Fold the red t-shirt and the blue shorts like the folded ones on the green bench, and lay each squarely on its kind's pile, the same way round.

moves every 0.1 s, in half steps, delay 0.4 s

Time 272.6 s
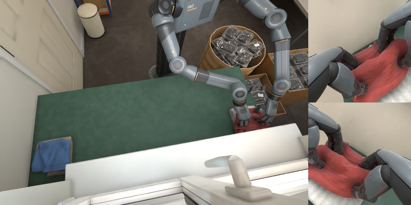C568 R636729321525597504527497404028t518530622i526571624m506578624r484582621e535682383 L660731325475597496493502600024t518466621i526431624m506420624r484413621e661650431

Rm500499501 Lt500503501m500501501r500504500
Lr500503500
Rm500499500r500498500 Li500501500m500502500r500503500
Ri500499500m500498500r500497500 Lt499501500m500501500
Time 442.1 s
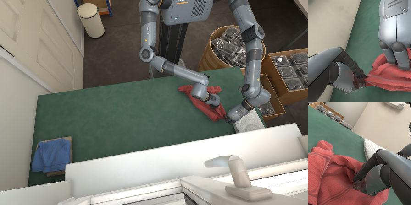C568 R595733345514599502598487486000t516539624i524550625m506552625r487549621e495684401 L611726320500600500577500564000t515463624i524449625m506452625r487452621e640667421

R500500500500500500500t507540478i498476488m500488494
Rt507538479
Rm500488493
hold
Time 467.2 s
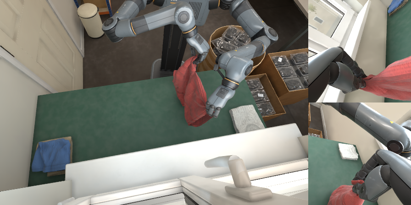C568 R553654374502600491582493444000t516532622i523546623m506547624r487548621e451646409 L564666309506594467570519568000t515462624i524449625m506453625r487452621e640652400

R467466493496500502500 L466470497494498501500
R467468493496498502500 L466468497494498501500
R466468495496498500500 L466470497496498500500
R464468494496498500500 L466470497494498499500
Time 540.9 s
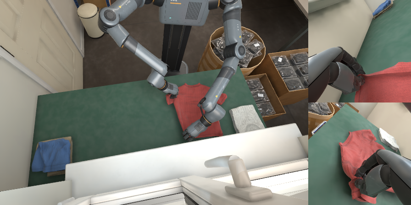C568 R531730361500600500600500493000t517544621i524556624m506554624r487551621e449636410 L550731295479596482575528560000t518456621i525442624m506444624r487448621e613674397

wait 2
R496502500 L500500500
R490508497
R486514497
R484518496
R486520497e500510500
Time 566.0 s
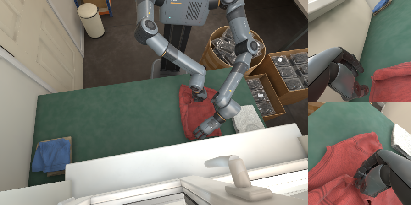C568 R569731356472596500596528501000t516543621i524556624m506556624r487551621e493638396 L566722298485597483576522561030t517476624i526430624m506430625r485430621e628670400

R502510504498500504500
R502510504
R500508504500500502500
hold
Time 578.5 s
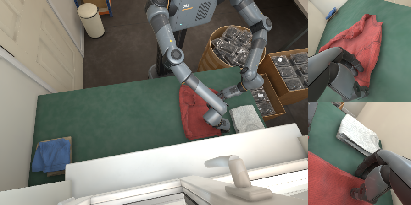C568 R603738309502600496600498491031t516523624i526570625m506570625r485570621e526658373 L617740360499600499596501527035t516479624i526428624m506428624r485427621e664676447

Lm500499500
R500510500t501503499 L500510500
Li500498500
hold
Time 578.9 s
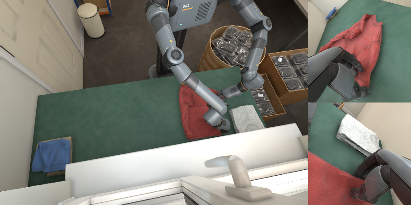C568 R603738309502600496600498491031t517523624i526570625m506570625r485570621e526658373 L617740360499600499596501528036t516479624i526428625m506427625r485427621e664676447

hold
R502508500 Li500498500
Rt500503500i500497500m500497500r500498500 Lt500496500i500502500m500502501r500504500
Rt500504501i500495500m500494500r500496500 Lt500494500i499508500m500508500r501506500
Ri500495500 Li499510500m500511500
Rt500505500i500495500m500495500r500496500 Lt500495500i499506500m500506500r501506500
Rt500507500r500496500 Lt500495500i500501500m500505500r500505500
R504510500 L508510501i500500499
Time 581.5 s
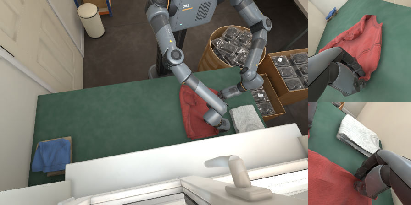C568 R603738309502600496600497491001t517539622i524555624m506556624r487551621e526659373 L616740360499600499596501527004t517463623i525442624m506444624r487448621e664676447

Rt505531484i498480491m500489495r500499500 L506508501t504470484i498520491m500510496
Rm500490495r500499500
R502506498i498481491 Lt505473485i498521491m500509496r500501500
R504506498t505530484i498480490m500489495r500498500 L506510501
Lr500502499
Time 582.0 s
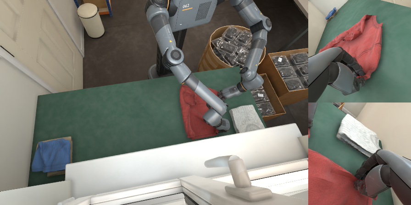C568 R603739309502600496600498491000t517541622i524554624m506554624r487550621e525659373 L616740360499600500596501527000t517456621i524442624m506446624r487448621e664676447

R502506500i498479490 Lt505473485i498522490m500510495
L508510501
Rm500489494
Rt505531484 Lt505472485
hold
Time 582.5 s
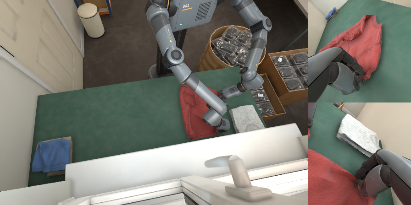C568 R603739309502600496600498491000t516541622i524553624m506553624r487548621e526659373 L616740360499600500596501527000t517456621i524443625m506446624r487449621e664676447

R502504500i498479490 L506504501
R502500500500500498500m500488494 L506496501
R502496500 L504486500500500496500i498523490r500501500
R498490500500500496500t506531483i498478489 L498478498
R496486500499500494500 L494474499
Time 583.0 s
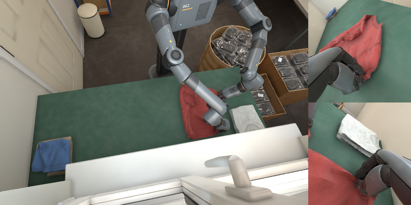C568 R603738309502600497600498491000t516542622i524553625m506553624r487548621e525659373 L616740360499600500596501527000t517456621i524442625m506446624r487450621e664676447

R494486499499500494500 L494474501m500511495
R494486499499500494500 L490474501
R494486499501500494500 L488476499t505471484
R496490500 L490482499
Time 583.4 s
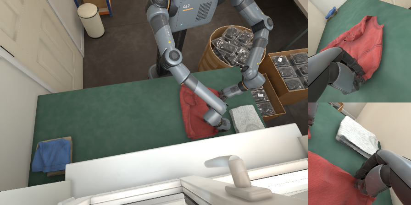C568 R603737309505600496599495491000t516542622i524553625m506553625r487548621e521658372 L617736360501600500596499528000t517456621i524443625m506446624r487451621e665674447

R496494500500500498500 L492488499i498523489r500501500
L496494500
R498500500
hold
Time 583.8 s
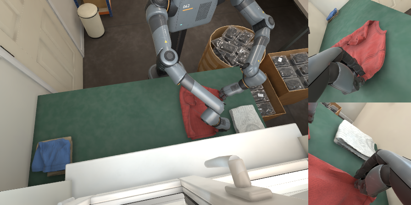C568 R602734309509600496599491491000t516542622i524553625m506553625r487548621e517657371 L614731360501600500596499528000t516456621i524443625m506447624r487451621e666673447

hold
hold
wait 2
R502500502
hold
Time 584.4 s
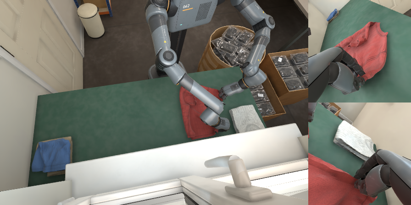C568 R602733309509599496599491491000t516542622i524553625m506553625r487548621e516657371 L614730360501600500596499527000t516456621i524443625m506447624r487452621e666673447

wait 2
R498496500500500498500 L496492502
R494494499498500496500 L490482501
R490492499499500494500 L484474500
R488490499501500494500 L480470500
R488488499501500494500 L478470500
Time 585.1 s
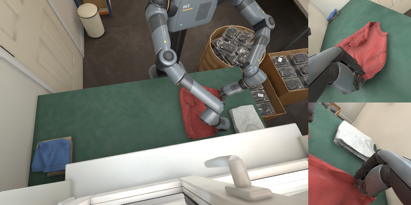C568 R602733309510599496599490491000t516542622i524553625m506553625r487548621e516656370 L613729360501600500596499527000t516456621i524443625m506447624r487452621e666673447

R490490501499498494500 L476472500500500502500
R490492499499500494500 L474474499
R490492499501500494500 L472478499
R488494499501500494500 L472482499
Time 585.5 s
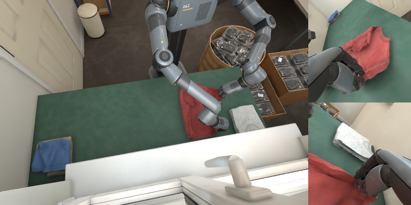C568 R600731309514599495599486492000t516542622i524553625m506553625r487548621e511656370 L609723360501600500596499527000t516456621i524443625m506447624r487452621e666671446

R488496499501500494500 L470484501502502498500
R488496499501500494500 L468484501502502496500
R488496499499500494500 L464486498500502496500
R488498501499500494500 L464486498500502498500
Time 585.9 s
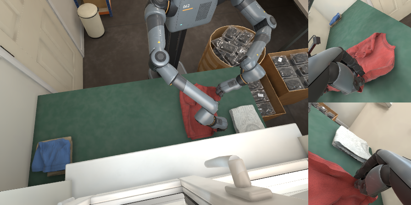C568 R598729308518598495598481492000t516542622i524553625m506553625r487548621e507657370 L603718360500600500596500527000t516456621i524443625m506447624r487452621e665671444

R488498499501500494500 L464488500500502498500
R488498499501498494500 L462492500500502496500
R490500501501498494500 L462494498500502496500
R490500501499500494500 L464498498500504496500
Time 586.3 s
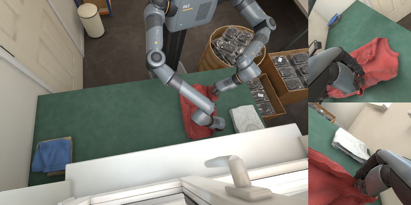C568 R595728308523597494597477492000t516542622i524553625m506553625r487548621e502658370 L596715360503600501597497526000t516456621i524443625m506447624r487452621e663670439

R488500499499500494500e486498501 L464502498500504496500e484494476
R486502499500500496500e490500501 L462504496500502496500
R488502499500500496500 L464508496503502494500
R488504499499500494500 L464510498503502494500
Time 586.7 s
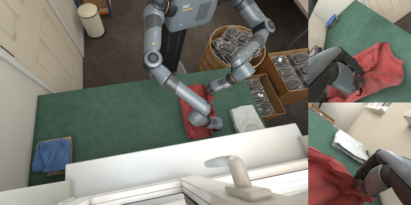C568 R593728308527596494596472493000t516542622i524553625m506553625r487548621e499659370 L588714359506600501597494524000t516456621i524443625m506447624r487452621e659670435

R490504499499500494500 L464514498501502494500
R490504499501500494500 L464514498501502494500
R490504499501500494500 L466516497501502494500
R490506501499500494500 L468518497501502494500
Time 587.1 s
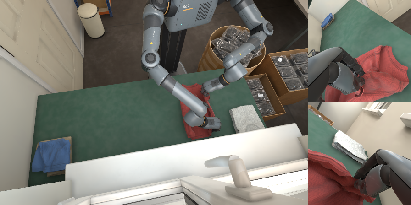C568 R590729307531595494595469493000t516542622i524553625m506553625r487548621e497660371 L580716359510599503597490522000t516456621i524443625m506447624r487452621e655669429

R490508501499500494500 L472520497501502494500
R492506499501500494500 L472522499501502494500
R492508501501500494500 L476524498501502492500
R494506501 L482522498501502494500
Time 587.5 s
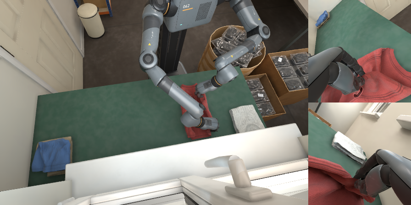C568 R588730307535593493593464493000t516542622i524553625m506553625r487548621e494663372 L573719358514599503597485520000t516457621i524443625m506447624r487452621e649670425

R496506500500500496500 L488516499500502496500
R498502500 L492508501
hold
hold
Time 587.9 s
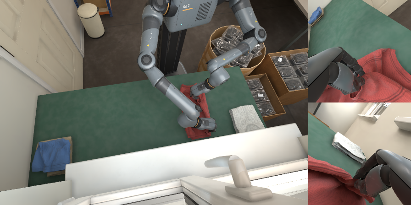C568 R586731307539592493592461493000t516542622i524553625m506553625r487548621e493666373 L568724358520598504596480519000t516457621i524443625m506447624r487452621e644671421

L502498500
hold
hold
hold
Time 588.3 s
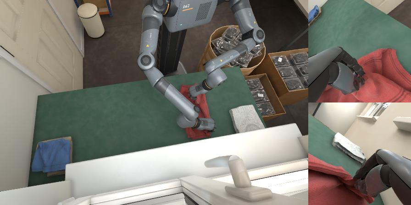C568 R586732307540591493591460493000t516542622i524553625m506553625r487548621e493667374 L567725358520598504596479518000t516457621i524443625m506447624r487452621e643671421

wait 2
R498502500498498500500 L496502500500500498500
R496504500498496498500 L490506499500500496500
R494504499500496496500 L484510498501500494500
R492506499500496496500 L482512500501502494500
R492506497500496496500 L484514500501502494500
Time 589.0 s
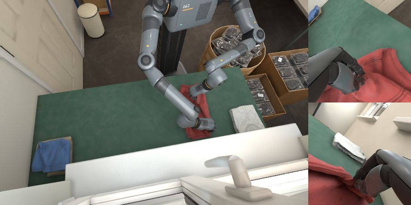C568 R586732307540591493591460494000t516542622i524552625m506553625r487548621e493667374 L567725358521598504596479518000t516457621i524443625m506447624r487452621e643671421

R492508497500494498500 L484514500501502492500
R494506497500494496500 L486516501501500492500
R494506499498496496500 L488518503501500494500
R494506499498496496500 L490514503500500496500
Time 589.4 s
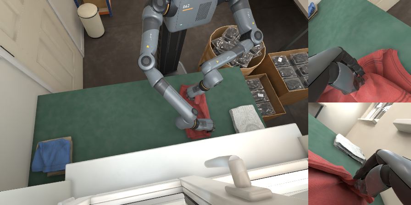C568 R585733307543590494590457496000t516542622i524552625m506553625r487548621e495669374 L563728357525597505595474517000t516457621i524443625m506447624r487452621e639671418

R496504500 L492510501500500496500
hold
hold
hold
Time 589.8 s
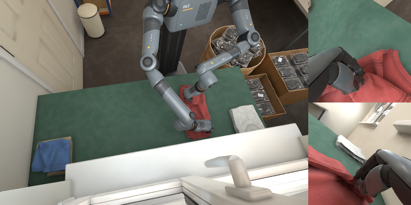C568 R583734306545589495589454500000t516542622i524552625m506553625r487548621e497671375 L561731358530595505594470517000t516456621i524443625m506447624r487452621e635672417

hold
R498500498t505528486i499482491m500491495r500502501 L500504500t505475487i498520491m500508496r500498501
R496502498502500500500t503510495i500496497m500502498r499509501 L498506500502500502500t502493496i500506497m500497499r499491501
R496502498502500504500t501489501i501513500m500512500r498518501 L496506500t501514502i501490500m500487500r498481501
R494500499501502508500t501481502i502518500m500517500r498520500 L496504500500500504500t500522503i501485500m500482501r498477501
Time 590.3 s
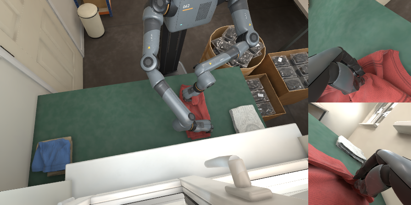C568 R583735306546589496589454500000t516542622i524552625m506553625r487548621e497671375 L560732358531595505593469517000t516456621i524443625m506447624r487452621e634672416

R492496499501502510500t501478502i502518500m500516500 L494500501497500506500t500525503i502483500m500484501r499485500
R492496499499500512500t500487501i501510500m500509500r499508499 L492496501497500506500t500514501i501491500r499493499
R492496497499500514500t500496500i500503500m500503500 L492496499499500506500t500504500i500498500m500497500
R492496497501500514500i500499500 L494496497499500508500
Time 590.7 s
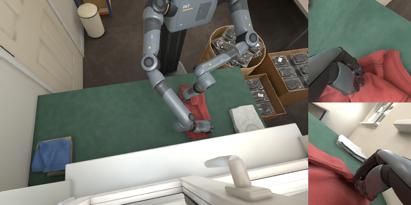C568 R582735306543590496590457499012t517534622i525562624m506563624r486564622e497670375 L560734358529596506594470517014t517466623i525436625m506436624r486435622e633672417

R490494497501500514500 L494494497499500508500
R490492499501500514500 L494490499499500510500
R488488499501502514500e491470491 L492486499497498510500
R488482499501506514500 L494482499497496510500
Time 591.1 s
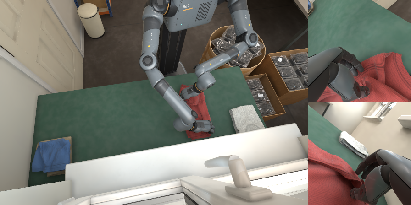C568 R580735305534594496594466499033t517522623i526572624m506572624r485571621e496667373 L558733357524597505595475517035t517479624i526428625m506427625r485428621e634673418

R488476499501510514500 L498474502497490510500
R488468503501512514500 L501468506497484512500
R487460507501518512500 L509462509497478514500
R487456511501522512500 L517456512497474514500
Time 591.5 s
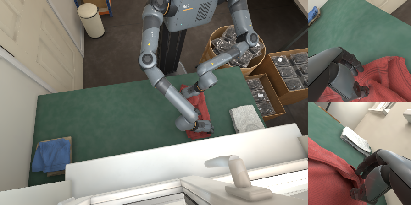C568 R577732305524597496597476497033t517522623i526571624m506572624r485572621e494661371 L556730357517598504597483519035t517479624i526428625m506427625r485428621e636674419

R484456515503524512500 L528458517497472514500
R480460518503526512500e472424501 L536464520495470512500
R478468520503528510500 L542472520495470508500
R482474518503524508500 L538480518497474506500e540502540
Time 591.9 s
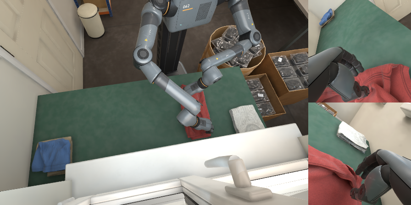C568 R574724306513599494598486484033t517522623i526571624m506572624r485572621e486650370 L558722359507600503594492534035t517479624i526428625m506427625r485428621e643676424

R489486511504514504500 L523490510500484502500
L508498503
hold
R500502500
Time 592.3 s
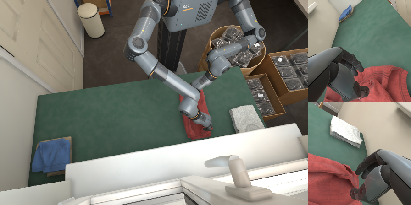C568 R570716310504600495594494466033t517522623i526571624m506572624r485572621e481635371 L566715363500600500584500554035t517479624i526428625m506427625r485428621e653678434

hold
hold
hold
R500500500
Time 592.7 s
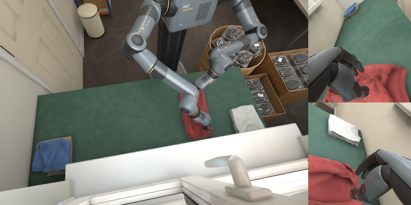C568 R569716310504600496593495464033t517522623i526571624m506572624r485572621e481634371 L567715363500600501583500556035t517479624i526428625m506427625r485428621e654677434

hold
hold
R500498502
hold
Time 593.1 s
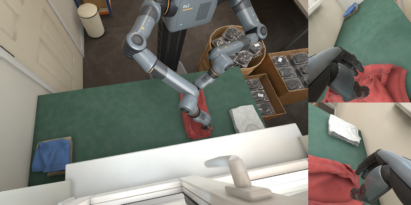C568 R569716311504600496593495464033t517522623i526571624m506572624r485572621e480634371 L567715363500600501583500556035t517479624i526428625m506427625r485428621e654677434

R500498504500502500500t500494500i501506500m500506500r499506500 L508500503500496500500t500504500i500495500m500496500r500495500
R499498510500506500500 L521500506498490502500
R500496520500510500500 L537500510498484502500t500504500m500496500
R501494530500512500500 L551500513498478500500
R502494536500514498500 L555498516498474500500
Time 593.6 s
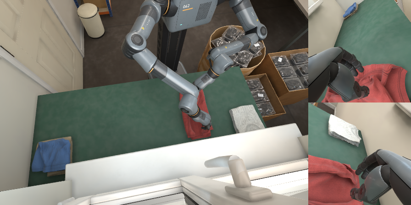C568 R569716311504600496593495464033t517522623i526571624m506572624r485572621e480634372 L567715363500600501583500556035t517479624i526428625m506427625r485428621e654677435

R502498540502514498500 L555500516498472502500
R502500542502514500500 L553502513498472502500
R504498543502516500500 L551500511500472502500
R506498545500516498500 L547500511500474500500
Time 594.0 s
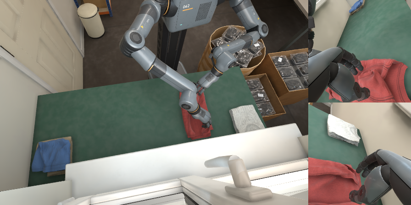C568 R569715316504600496590495457044t517517623i526577624m506577624r485577621e477631373 L576715365499600499574501567044t517483624i526423625m506423625r485423621e660679444

R505500547500514498500 L545500511498474500500
R505502549500512500500 L543502510498474500500
R509500551500512500500 L541502508498476500500
R511500555498512500500e491514505 L539504508498478498500
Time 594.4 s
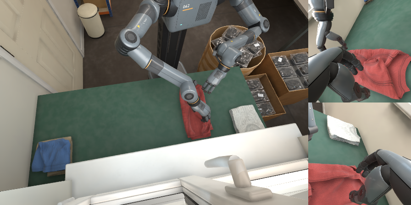C568 R570715325504600496585495447044t517517623i526577624m506577624r485578621e471634375 L587715368498600498558503581044t517483624i526423625m506423625r485423621e665680454

R512502558498512500500e496512502 L537504508498478498500
R514506562500512500500 L535506508498478498500
R516506562500510500500 L533508507498478498500
R516506564498510502500 L533508507498478498500
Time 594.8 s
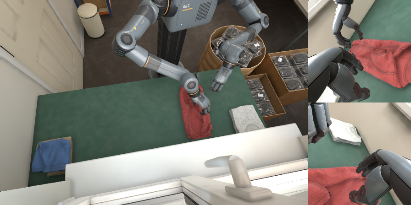C568 R572715336504600496579495439044t517517623i526577624m506577624r485578621e468638377 L597715370498600496542505591044t517483624i526423625m506423625r485423621e667680462

R518506566498510502500 L532510505498478500500
R516506560498510500500 L526508505498480500500
R514506546500508500500 L518508504498486498500
R507504527500504502500 L508504501498492498500
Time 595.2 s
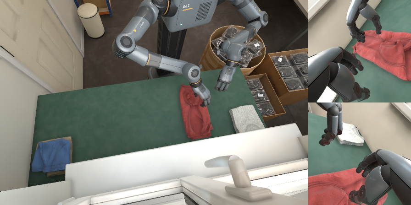C568 R574716350503600494573494432044t517517623i526577624m506577624r485578621e469643377 L605716372501600494526505597044t517483624i526423625m506423625r485423621e668682468

R503502512
R500500502500500500500 L500500500
hold
hold
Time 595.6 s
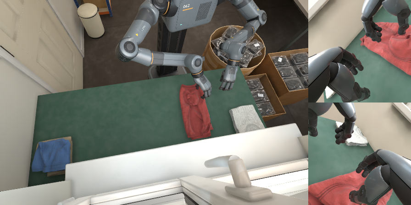C568 R578717361502600493568493427044t517517623i526577624m506577624r485578621e472648376 L610718373502600493513507599044t517483624i526423625m506423625r485423621e667683471

L500500500
hold
R498502498
hold
hold
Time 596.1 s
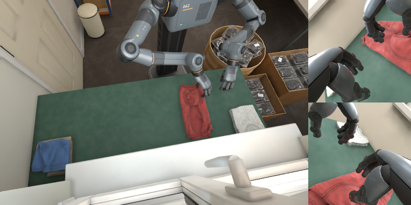C568 R578717362502600493568493427044t517517623i526577624m506577624r485578621e472648376 L610718372502600493512507599044t517483624i526423625m506423625r485423621e667683471

hold
B499500496
B495500481
B491500462
R496498502 L496498502 B488501446
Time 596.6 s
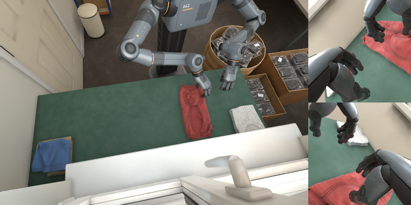C568 R577717362502600493568493427044t517517623i526577624m506577624r485578621e471648376 L610718372502600493512507599044t517483624i526423625m506423625r485423621e667683471

R494498501 B487501442
L496498500 B488501448
B491500462
B495500481
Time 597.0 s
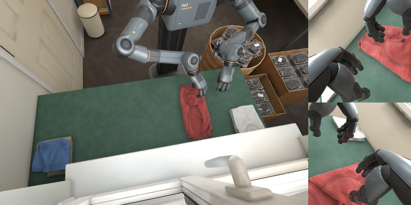C568 R565717363501600493561494421044t517517623i526577624m506577624r485578621e461648387 L598718370501600493522507597044t517483624i526423625m506423625r485423621e665683463

L506502501
R504500498
hold
R500500500
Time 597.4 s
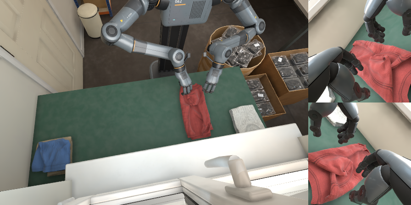C568 R549717366501600493551493414044t517517623i526577624m506577624r485578621e449648403 L583718369501600492534507594044t517483624i526423625m506423625r485423621e660683452

hold
hold
hold
R503504512 L495504512
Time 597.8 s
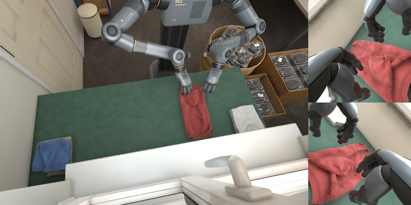C568 R550717365501600493551494414044t517517623i526577624m506577624r485578621e449648402 L584718369501600492533507594044t517483624i526423625m506423625r485423621e661683453

R504510524 L489510527
R503518534 L486518537502500500500
R504524539502500500500 L486524539
R505530535 L487530533502498500500
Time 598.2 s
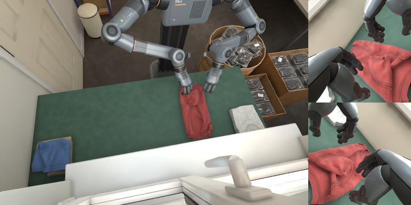C568 R550718366501600493551493414044t517517623i526577624m506577624r485578621e450648402 L584719370501600492533507594044t517483624i526423625m506423625r485423621e661683454

R504534524 L487536525
R502540518 L490542517
R503540514e506522501 L493542509
R501534508500498500500 L495536506
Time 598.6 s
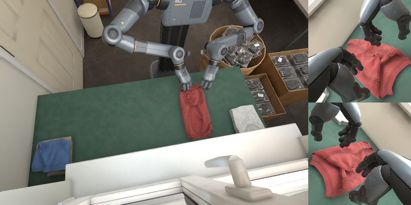C568 R551723374500600494551494414044t517517623i526577624m506577624r485578621e450653403 L580724378501600493533506594044t517483624i526423625m506423625r485423621e660686459

R500526502 L500526504
R500516500 L500516502
R500504500
hold
